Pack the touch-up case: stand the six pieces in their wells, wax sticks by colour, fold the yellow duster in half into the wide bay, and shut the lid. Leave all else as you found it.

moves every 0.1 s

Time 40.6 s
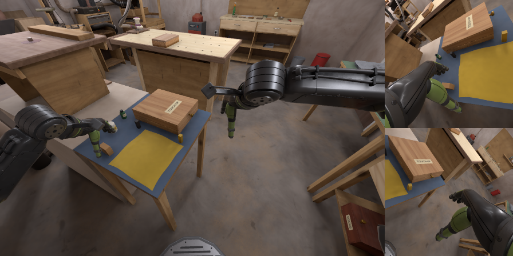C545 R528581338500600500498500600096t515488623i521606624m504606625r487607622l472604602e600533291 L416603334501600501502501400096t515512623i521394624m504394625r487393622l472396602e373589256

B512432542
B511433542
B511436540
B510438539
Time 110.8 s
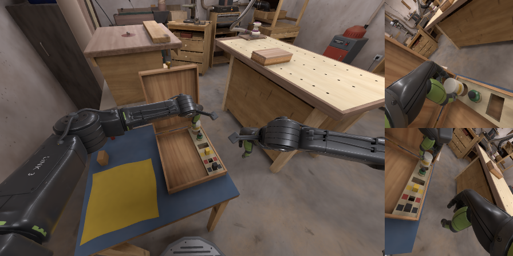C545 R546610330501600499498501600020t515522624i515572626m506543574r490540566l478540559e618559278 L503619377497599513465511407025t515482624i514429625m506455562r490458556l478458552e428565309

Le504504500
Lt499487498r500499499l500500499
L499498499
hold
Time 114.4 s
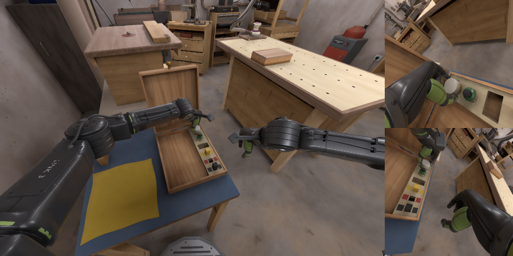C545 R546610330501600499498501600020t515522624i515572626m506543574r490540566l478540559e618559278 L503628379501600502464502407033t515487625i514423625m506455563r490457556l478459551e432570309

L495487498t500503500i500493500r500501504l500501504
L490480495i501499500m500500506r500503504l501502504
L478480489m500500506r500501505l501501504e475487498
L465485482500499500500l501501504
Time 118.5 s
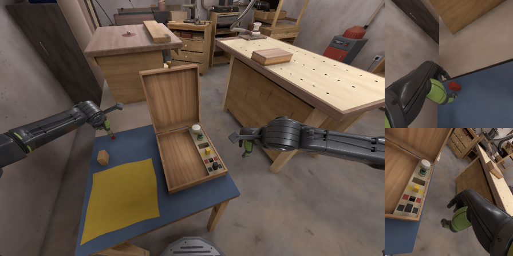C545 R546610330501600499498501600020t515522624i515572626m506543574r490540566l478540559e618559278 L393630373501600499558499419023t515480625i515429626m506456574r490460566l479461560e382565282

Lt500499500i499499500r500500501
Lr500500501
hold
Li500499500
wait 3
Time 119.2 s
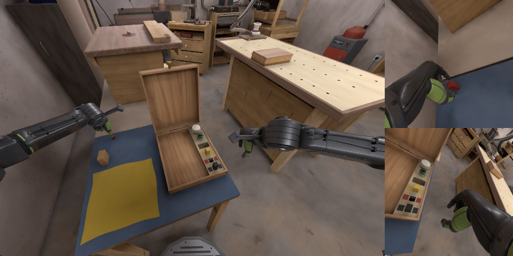C545 R546610330501600499498501600020t515522624i515572626m506543574r490540566l478540559e618559278 L393632373501600499558499419022t515479625i515428625m506456575r490460566l479461560e382566282

L501499499
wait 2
Lt500494500i500505500
hold
Li500505500
Lt500495500i500506500
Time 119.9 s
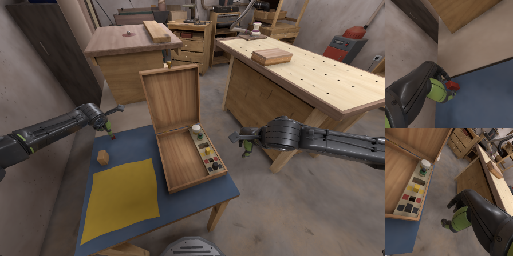C545 R546610330501600499498501600020t515522624i515572626m506543574r490540566l478540559e618559278 L394632373501600499558499419015t515474625i515432626m506456575r490460566l479461560e383566282

Lt500496500i500505500
Lt500495500i500506500
Lt500496500i501506500
Lt500495500i501506500
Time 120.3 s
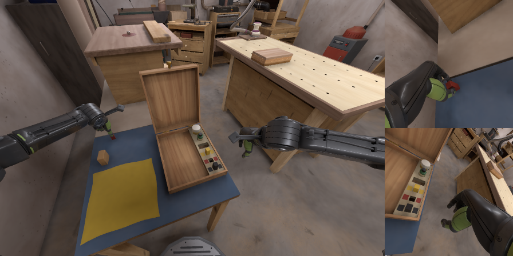C545 R546610330501600499498501600020t515522624i515572626m506543574r490540566l478540559e618559278 L394632373501600499558499419007t515469625i515438626m506456575r490460566l479461560e383566282

Lt500498499i500503499
Lt501494498i501506498m500500498r500500499l500500499
Lt501490496i502510496m500500497r500500497l500500497
Lt501488496i502511496
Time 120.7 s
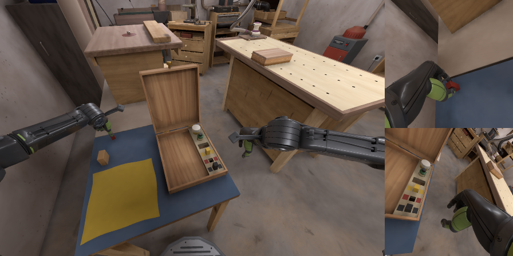C545 R546610330501600499498501600020t515522624i515572626m506543574r490540566l478540559e618559278 L394632373501600499558499419006t515469624i516440626m506456573r490460565l479461559e383566282

L503493498i501511496m500500497r500500497l501500497
L507483497t501488497m500500497r500500497l501499497
L516477494501502500500m500500497r500500497
L527477490501505500500m500500497r500500497l500500498e497488499
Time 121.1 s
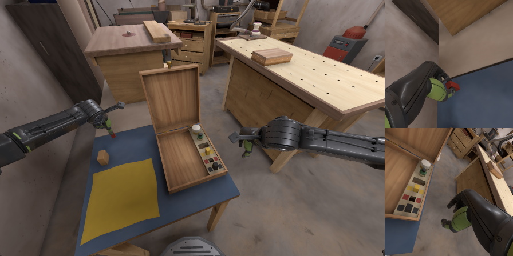C545 R546610330501600499498501600020t515522624i515572626m506543574r490540566l478540559e619559278 L397627372501600500557500418005t515468624i516440625m506456570r490460561l479460555e382564281

L537478487502512501500m500500497r500500497l500500498
L543479485504521502500
L547481483505526502500m500500497r500499498l500499498
L548482483504525502500
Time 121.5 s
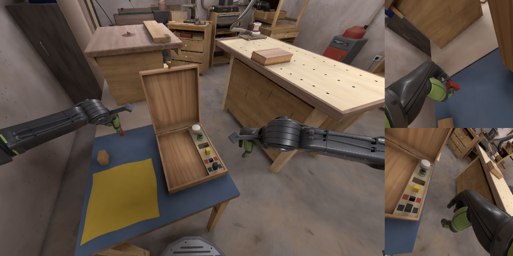C545 R546610330501600499498501600020t515522624i515572626m506543574r490540566l478540559e618559278 L414618366499600505533506406005t515468624i516440625m507456566r490460558l479460553e378561278

L548484483504523502500
L549485483504522502500m500500497r499499499l500499499
L549487482503521501500e502494504
L549488482503521501500
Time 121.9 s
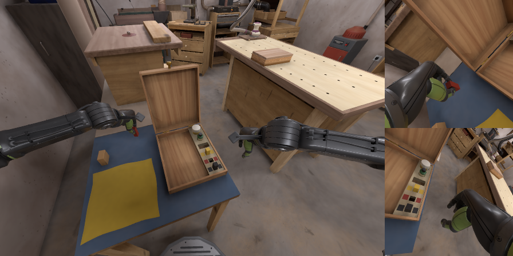C545 R546610330501600499498501600020t515522624i515572626m506543574r490540566l478540559e618559278 L435612359498599512500512401005t515468624i516440625m507455563r490459557l478459551e379559278

L549489482504521501500r500499499l500499499
L549491483504521502500
L549493483503521502500
L550495482503521501500e514499516
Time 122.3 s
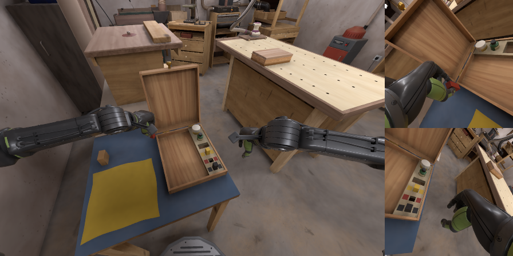C545 R546610330501600499498501600020t515522624i515572626m506543574r490540566l478540559e618559278 L457608352500598518469517406005t515468624i516440625m507456563r490458556l478458551e382559283

L550496482504521501500e516500517
L549498482504521502500e518502518
L549500482504521502500e520502519
L549501482504522501500e522501519
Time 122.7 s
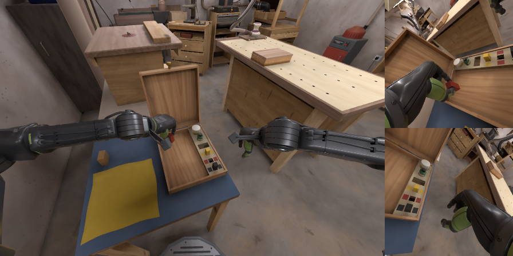C545 R546610330501600499498501600020t515522624i515572626m506543574r490540566l478540559e618559278 L478608345503597523441520422005t515468624i516440625m507456563r490458556l478458551e390560290

L549503482504523501500e524502519
L549505482504523502500e527502520
L548506483504525502500e527499519
L545507484505528502500e527496517
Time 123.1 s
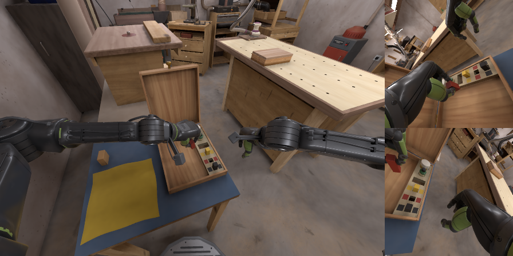C545 R546610330501600499498501600020t515522624i515572626m506543574r490540566l478540559e618559278 L500610338509596527417522449005t515468624i516440625m507456563r490458556l478458551e401560299

L541509485505524501500e527499515
L537513486503513501500
L527516489501504500500
L515519494
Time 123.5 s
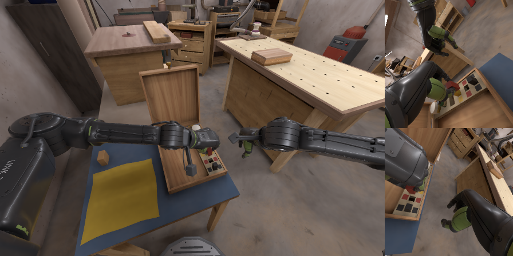C545 R546611330501600499498501600020t515522624i515572626m506543574r490540566l478540559e618559278 L516616333513595529407522470005t515468624i516440625m507456563r490458556l478458551e412563304

L505516497
hold
hold
L499499499
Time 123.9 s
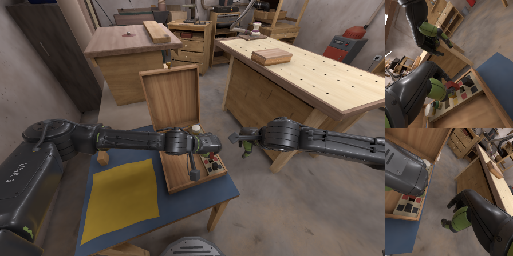C545 R546610330501600499498501600020t515522624i515572626m506543574r490540566l478540559e618559278 L518621332514595529408523469005t515468624i516440625m507456563r490458556l478458551e413567304

hold
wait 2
L498499498
hold
L498499499
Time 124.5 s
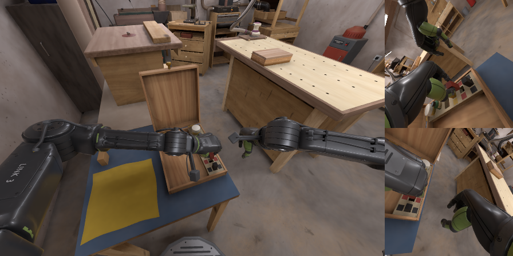C545 R546611330501600499498501600020t515522624i515572626m506543574r490540566l478540559e618559278 L517621332514595529408523469005t515468624i516440625m507456563r490458556l478458551e413567304

hold
hold
L499504498501501500500
L498509497
L498509498
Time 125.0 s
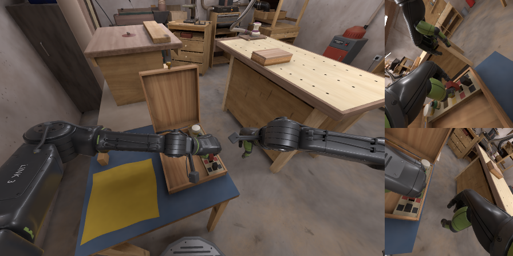C545 R546611330501600499498501600020t515522624i515572626m506543574r490540566l478540559e618559278 L517623332514595529407523470005t515468624i516440625m507456563r490458556l478458551e413569304

L498505499501500499500
L499503499
L499502498
L498500495
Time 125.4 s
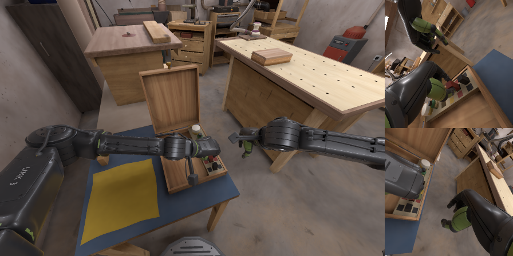C545 R546611330501600499498501600020t515522624i515572626m506543574r490540566l478540559e618559278 L517625332515594530407524471005t515468624i516440625m507456563r490458556l478458551e413571303

L497499494499500500500
L498500498496500502500
L500502502492500504500
L501503505489500506500
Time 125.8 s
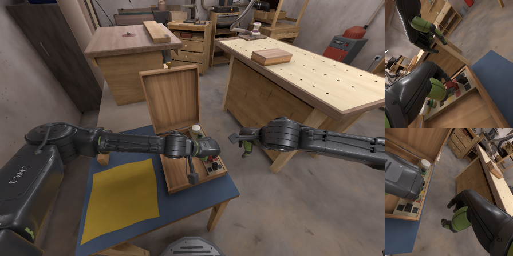C545 R546610330501600499498501600020t515522624i515572626m506543574r490540566l478540559e618559278 L517626331512596524407519469005t515468624i516440625m507456562r490458556l478458551e414568304

L502504506488500507500e518473511
L502504506488500506500
L502504506488500505500
L501504505491500504500
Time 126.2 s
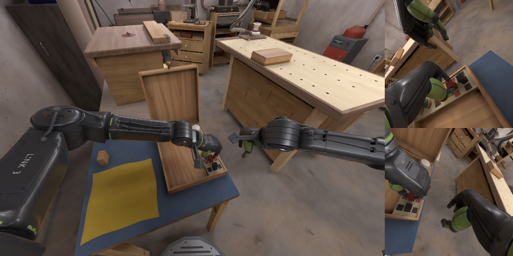C545 R546610330501600499498501600020t515522624i515572626m506543574r490540566l478540559e618559278 L518628333504600507406506467005t515467624i515439625m507456562r490458556l478458551e421559308

L501505503495500503500
L500503501498500501500
hold
hold
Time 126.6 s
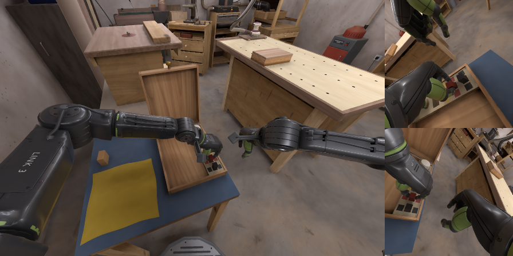C545 R546610330501600499498501600020t515522624i515572626m506543574r490540566l478540559e618559278 L518630334501600502406502467005t515467624i515439625m507456562r490458556l478458551e424559309

hold
L500500499t501495499i501506499
Lt501500500i500501500
L499499499t500502500i500498500
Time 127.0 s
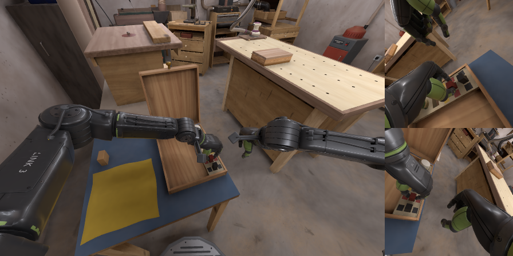C545 R546610330501600499498501600020t515522624i515572626m506543574r490540566l478540559e618559278 L518630334501600502406502467006t516468624i515439626m507456562r490458556l478458551e424559309

L499497499t500504500i500496500
L499496499t500510500i500489500m500500502r500501502l500501501
L499493499t500522500i500478500m500501507r500503503l501503503
L496486499t500521500i500478500m500500507r500501506l500501504
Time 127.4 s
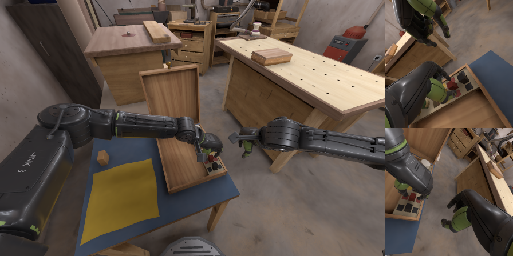C545 R546610330501600499498501600020t515522624i515572626m506543574r490540566l478540559e618559278 L518628334501600502406502467022t516479625i515427626m507456565r490459558l478459552e424559309

L491480499500499500500m500500506l500501503
L477479500500496500500m500500505r500500504l501501506e480484495
L462482500500491500500m500501504r500500502e466484489
L450487500499483500500r500500502e458490484
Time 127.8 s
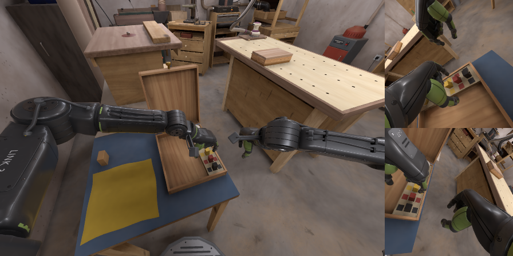C545 R546610330501600499498501600020t515522624i515572626m506543574r490540566l478540559e618559278 L509621335501600502408502461044t515493624i515412626m507457573r490460563l479461558e414553306

L445493500499477500500r500500502e457496480
L444495501500476500500m500500501r500500502e458498477
L444498501500478500500e459499474
L445497501500479500500
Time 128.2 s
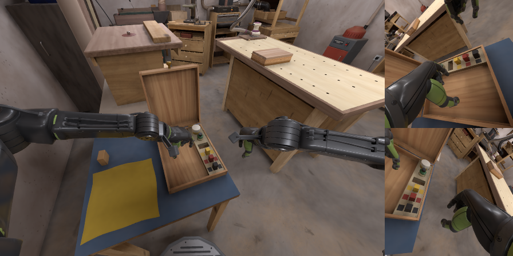C545 R546610330501600499498501600020t515522624i515572626m506543574r490540566l478540559e618559278 L485618336501600502426502433044t516494624i515412626m507457574r490460565l479461559e396551296

L445498501499480500500
L444498501499480500500
L444499501499480500500
L444499500500480501500e475499468
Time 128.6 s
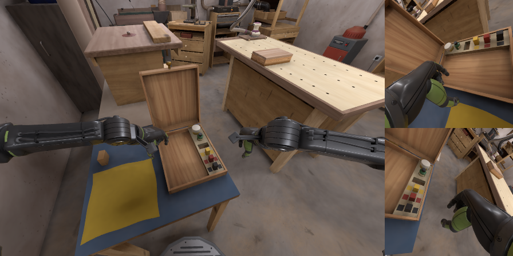C545 R546610330501600499498501600020t515522624i515572626m506543574r490540566l478540559e618559278 L461618336501600501450501414044t516494624i515412626m507457574r490460566l479461559e381553282

L444498501500480501500
L445498501500480500500
L445498501499480500500
L444498501499480501500
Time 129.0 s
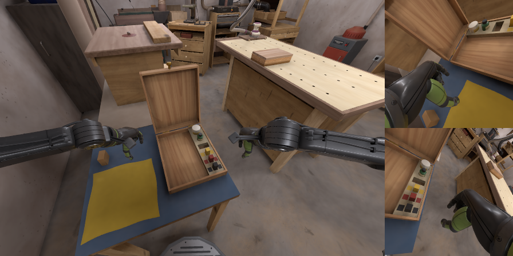C545 R546610330501600499498501600020t515522624i515572626m506543574r490540566l478540559e618559278 L437618337501600501478501402044t516494624i515412626m507457574r490460566l479461559e372553267

L445499501500480501500
L445500501500478500500
L446500501500477500500
L449502501500478501500
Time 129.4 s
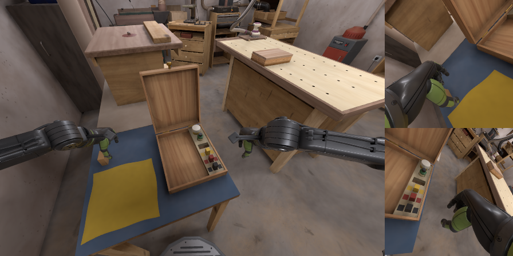C545 R546610330501600499498501600020t515522624i515572626m506543574r490540566l478540559e619559278 L413618338501600501510500401044t516494624i515412626m507457574r490460566l479461559e367554255

L455505500500482501500e496499488
L466509500500489500500e497499492
L478512500
L490509499
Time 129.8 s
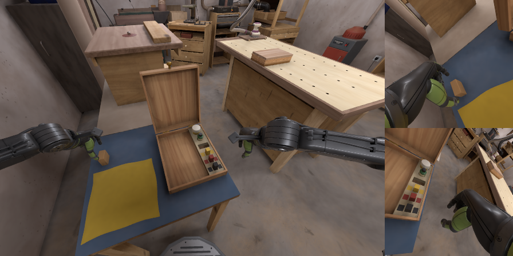C545 R546610330501600499498501600020t515522624i515572626m506543574r490540566l478540559e619559279 L398622339501600500528500404044t516494624i515412626m507457574r490460566l479461559e366554251

hold
hold
L501498499
L501499500
L501505500500501501500
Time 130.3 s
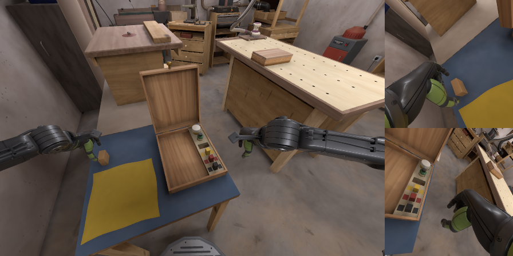C545 R546610330501600499498501600020t515522624i515572626m506543574r490540566l478540559e618559279 L397623339501600500527500404044t516494624i515412626m507457574r490460566l479461559e366554250

L502511500499501501500
L501514500
L501514500
L501513500
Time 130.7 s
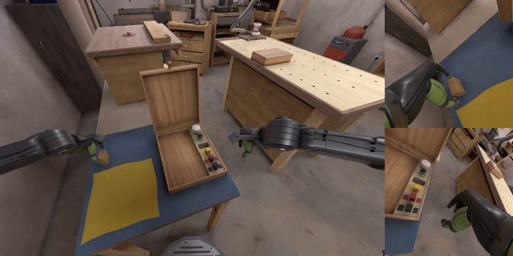C545 R546610330501600499498501600020t515522624i515572626m506543574r490540566l478540559e618559278 L397629339500600499527499404044t516494624i515412626m507457574r490460566l479461559e366555253

L501512499
L501507498
hold
hold
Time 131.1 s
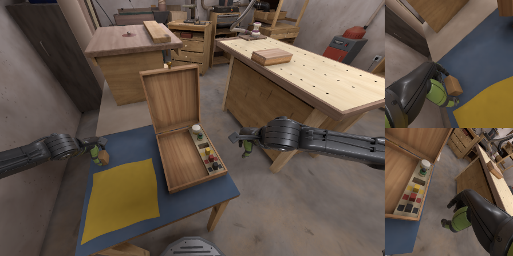C545 R546610330501600499498501600020t515522624i515572626m506543574r490540566l478540559e618559278 L398633339500600499527499404044t516494624i515412626m507457574r490460566l479461559e367556254

hold
hold
hold
L501498500
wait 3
Lt500495500i500503500
hold
Li500503500
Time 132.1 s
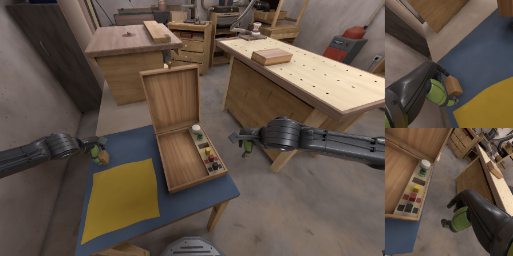C545 R546610330501600499498501600020t515522624i515572626m506543574r490540566l478540559e618559278 L398632339500600499527499404038t516489624i515415626m507457574r490460566l479461559e367556254

Lt500496500i500504500
hold
Lt500497500i500504500
Lt500497500i500504500
Lt500497500i500505500
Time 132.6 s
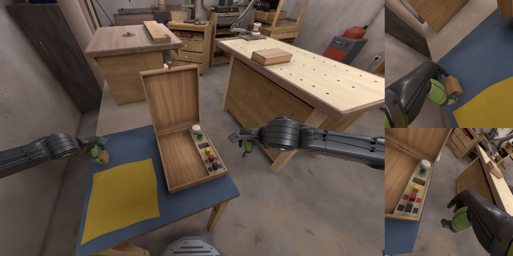C545 R546610330501600499498501600020t515522624i515572626m506543574r490540566l478540559e618559278 L398632339500600499527499404033t515486624i515420626m507457574r490460566l479461559e367556254

Lt500497500i500505500
Lt500496500i500505500
Lt500497500
Lt500493499i500507499m500500498r500500498l500499499
Lt501488498i501511498m500500497r500500497l500500497
Lm500500497
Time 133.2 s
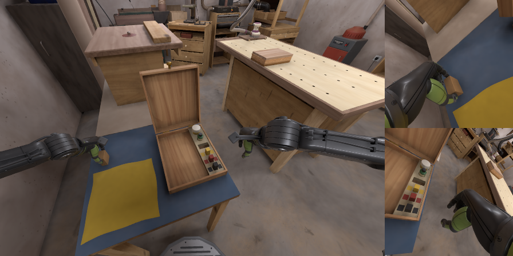C545 R546610330501600499498501600020t515522624i515572626m506543574r490540566l478540559e618559278 L398632339500600499527499404029t515484624i515423626m507457573r490460564l479461558e367556254

L503493501t500487498i501513498m500500497r500500497l501500497
L507482503m500500497r500500497
L518476509500506502500m500500497l501499498
L531479517500516506500m500500497r500500497l500500498
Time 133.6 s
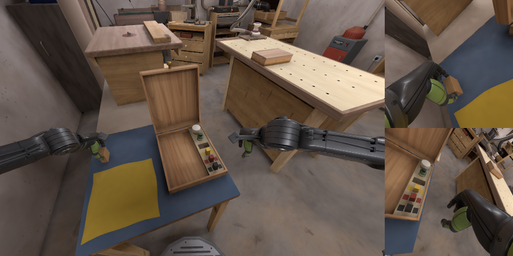C545 R546610330501600499498501600020t515522624i515572626m506543574r490540566l478540559e619559279 L401627341499600500524500403028t515483624i515424625m507457569r490460561l479461555e367555256

L542485524500522509500e513494536
L548490526501523509500m500500497r500499497l500500498e517493541
L551492525501523508500e521494540
L552493521501522507500m500500497l500499498e523496539
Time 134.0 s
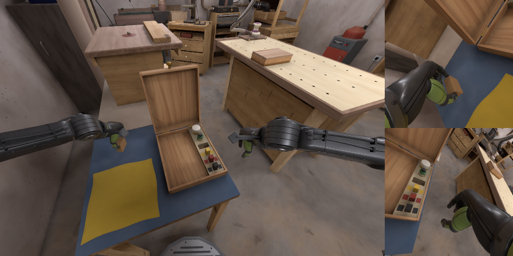C545 R546610330501600499498501600020t515522624i515572626m506543574r490540566l478540559e618559278 L420622352487599503490501400028t515483624i515424625m507457565r490459558l479460553e374553271

L553493517501521506500e525496537
L553493514501520505500m500499498r499499499l500499499e525495533
L555494511501519504500e528496532
Re500500501 L555494508501519503500e528496530
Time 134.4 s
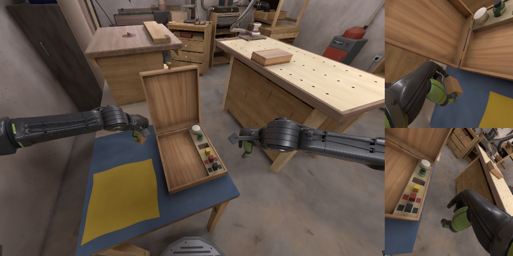C545 R546610330501600499498501600020t515522624i515572626m506543574r490540566l478540559e618559278 L443620359480598509461500408029t515483624i515424625m507456563r490459557l478459551e385550286

L555494505501519503500m500499500r500498499l500499500e529496527
L555491504501519501500
L554494500500519499500
L554493497500519498500
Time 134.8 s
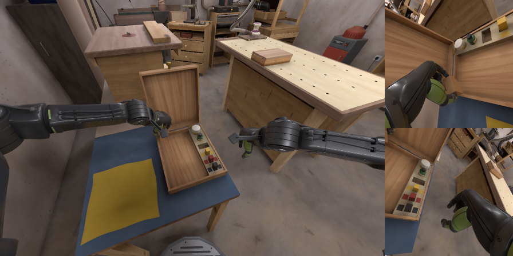C545 R546611330501600499498501600020t515522624i515572626m506543574r490540566l478540559e618558278 L467617361481597515436500423029t515483624i515424625m507455563r490457556l478458551e397549297

L553493494500519498500e529497518
L553492492500519498500e529495516
L553491490501519496500e528497514
L552492488500519494500e524502511
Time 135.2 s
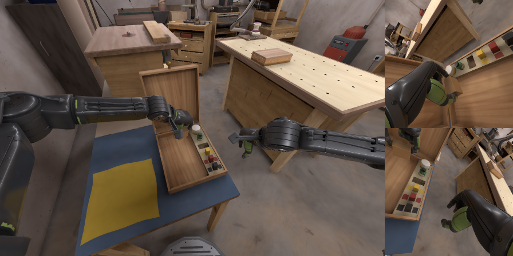C545 R546610330501600499498501600020t515522624i515572626m506543574r490540566l478540559e618558278 L491614358489597519417502444029t515483624i515424625m507455563r490457556l478458551e409547304

L549494487500519493500
L545501486500518494500
L534510489500514495500
L518519494
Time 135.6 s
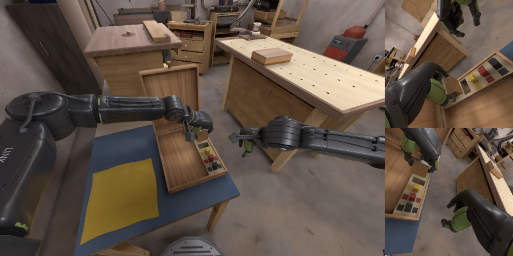C545 R546610330501600499498501600020t515522624i515572626m506543574r490540566l478540559e618558278 L510615353502598520406509467029t515483624i515424625m507455563r490457556l478458551e418551307

L505518497
L499509498
L498501499
hold
